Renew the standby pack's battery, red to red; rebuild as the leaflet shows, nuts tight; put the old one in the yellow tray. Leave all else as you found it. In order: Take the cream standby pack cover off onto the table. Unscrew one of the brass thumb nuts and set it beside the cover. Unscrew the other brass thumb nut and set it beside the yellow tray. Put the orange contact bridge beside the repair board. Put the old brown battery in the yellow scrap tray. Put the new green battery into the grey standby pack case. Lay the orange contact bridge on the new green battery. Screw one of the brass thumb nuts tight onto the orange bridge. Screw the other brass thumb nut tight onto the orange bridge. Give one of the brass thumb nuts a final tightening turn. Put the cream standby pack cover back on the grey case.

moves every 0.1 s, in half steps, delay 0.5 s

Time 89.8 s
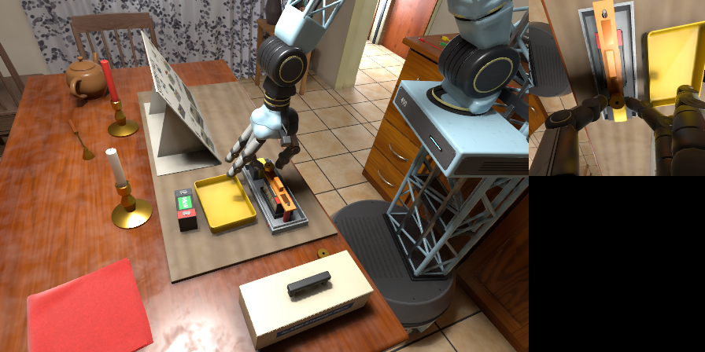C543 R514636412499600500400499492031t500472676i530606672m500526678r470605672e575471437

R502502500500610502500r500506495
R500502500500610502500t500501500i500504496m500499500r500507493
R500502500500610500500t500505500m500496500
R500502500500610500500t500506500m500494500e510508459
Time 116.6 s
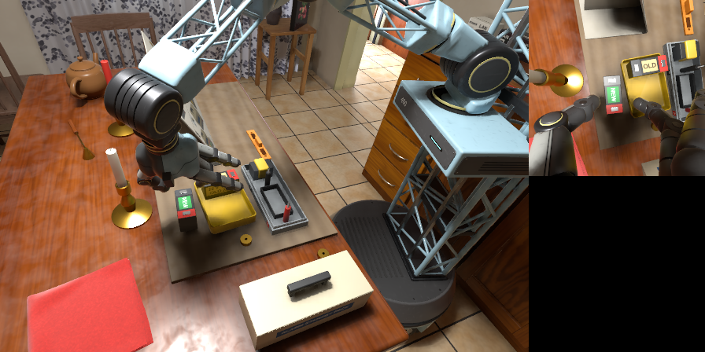C543 R463629380502593538598490518057t500459676i530625657m500539678r470624657e527528441

hold
hold
hold
R500518504
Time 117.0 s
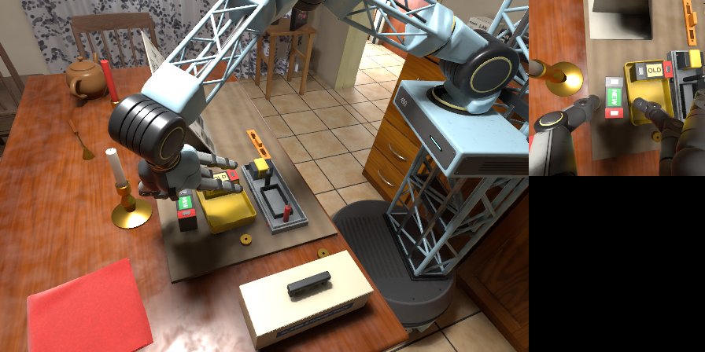C543 R463632380500590544597489524057t500459676i530625657m500539678r470624657e527530437

R501540508
R499560510e489532507
R499562508t500501500m500498500
R499552506t500505500m500495500
R500536502t500508500m500491500
R500518500t500511500m500489500
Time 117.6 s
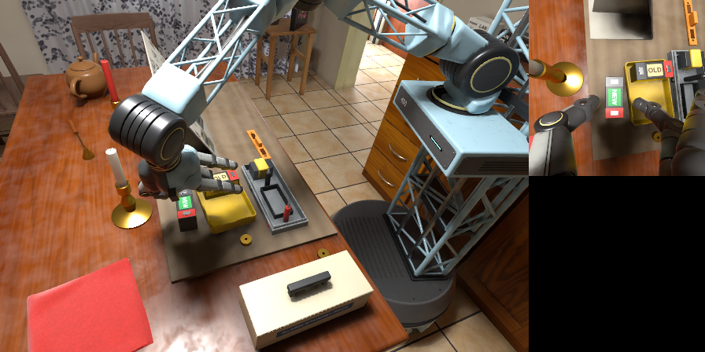C543 R463633380499590544597489523057t500459676i530625657m500539678r470624657e527530437

Rt500511500m500489500
Rt500502500m500495499
Rt500513496i500497503m500478492r500495504
Rt500525490i500493506m500461482r500493506
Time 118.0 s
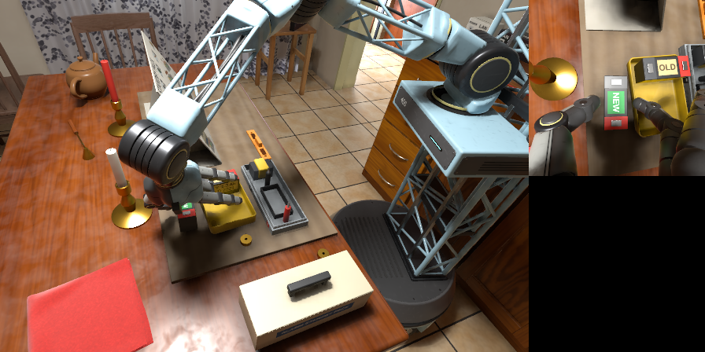C543 R462645382500590544597489523054t500460676i530625657m500538678r470624657e524537437

Rt500531487i500491507m500454476r500493506
Ri500492506r500492506
R502486500t500532487i500492506m500452476r500492506
R502464500i500492505r500492506
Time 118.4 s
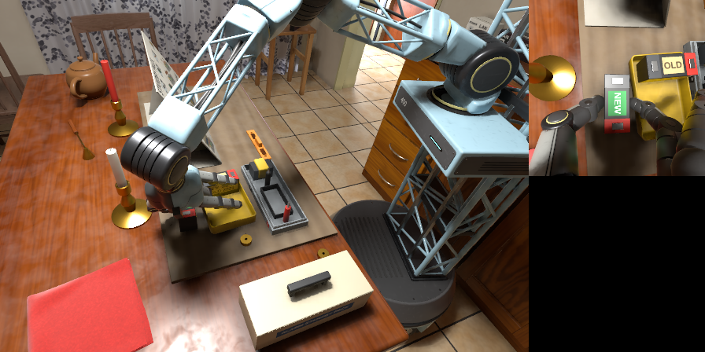C543 R462648382499590544597489523039t500467676i530625657m500530679r470624657e524538437

R508430503500498502500i500492505r500492505e514456515
R523398506i500492505r500492505e521436526
R552398512500498500500i500492505r500492505
R585422519500498498500i500492505r500492504
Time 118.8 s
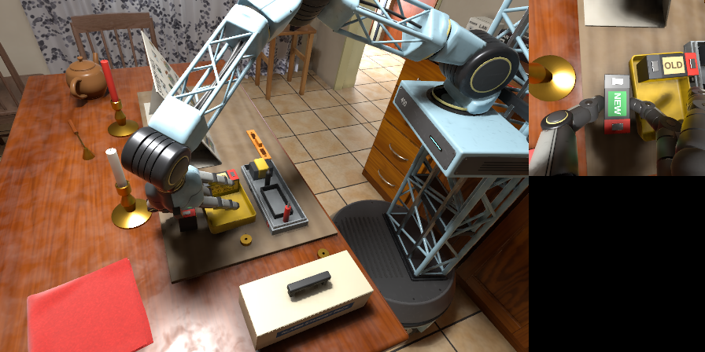C543 R462648382499590544597489523036t500469675i530616664m500528677r470617663e524538437

R611456524500496498500i500493504r500494503
R624480529e535432548
R628492530500498498500r500496502e533442547
R628498530500498498500e534448538
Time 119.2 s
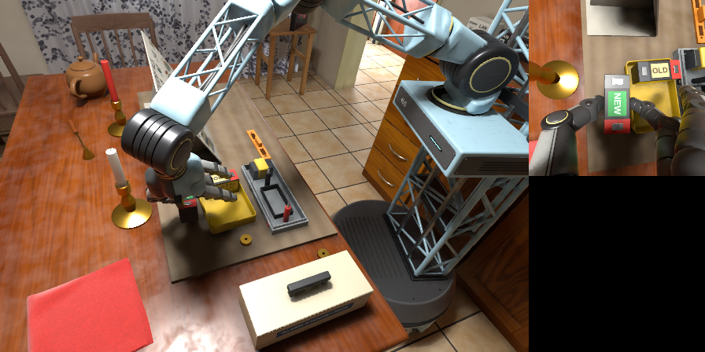C543 R464637382498590544596490524036t500469675i530607670m500528677r470607670e527530440

R630500528e536450530
R630504528502498498500e533456525
R609526524502498496500
R576556516500498496500
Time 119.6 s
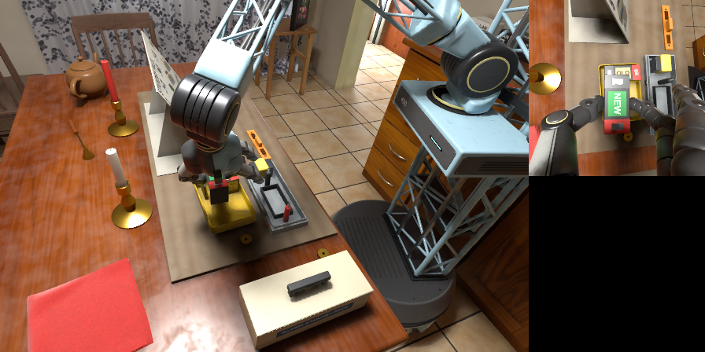C543 R484626387496590543596491527036t500469675i530599675m500528677r470599674e534513450

R541572510
R517562504
R504538500
hold
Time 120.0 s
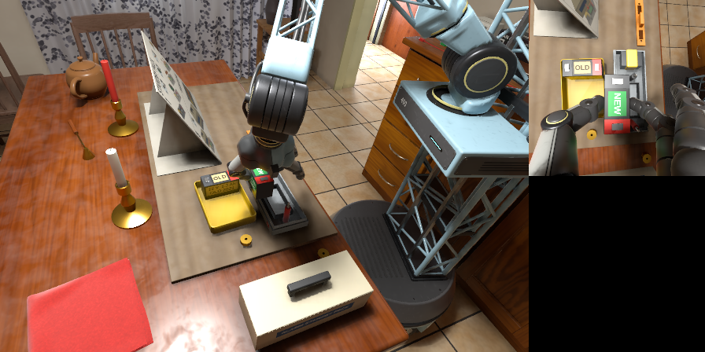C543 R510627393495590543595491529036t500469675i530598675m500528677r470596676e541503457

hold
hold
hold
hold
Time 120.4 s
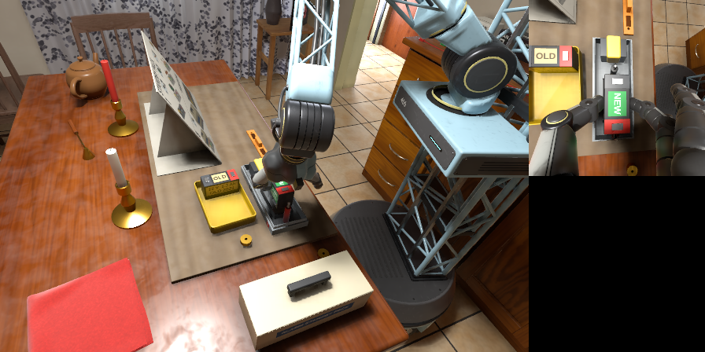C543 R521639396496590543595490529036t500469675i530598675m500528677r470596676e539506456

hold
hold
R500498500500498500500
R498500502
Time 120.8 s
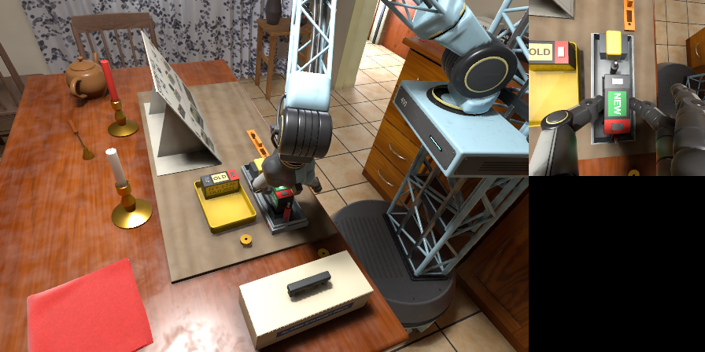C543 R521641395496590543595490529036t500469675i530598675m500528677r470596676e538507455

R498502502500498500500
R498506500e494510503
R500508500
R502508500
R502508500
R502508498
R500510500
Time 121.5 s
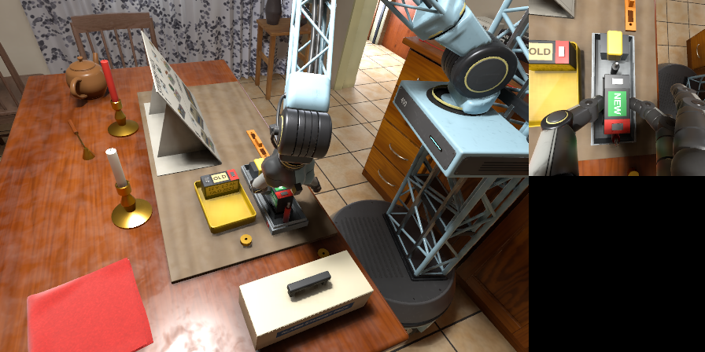C543 R520642396496590543595490530036t500469675i530598675m500528677r470596676e538507455

R500508500
R500506500
hold
hold
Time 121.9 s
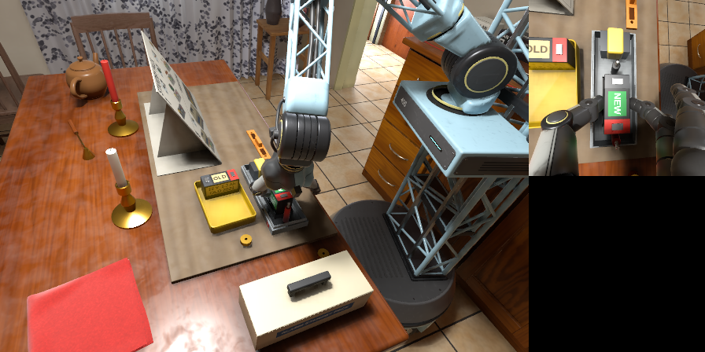C543 R520644396496590543595490531036t500469675i530598675m500528677r470596676e537509455

R500496500
hold
hold
hold
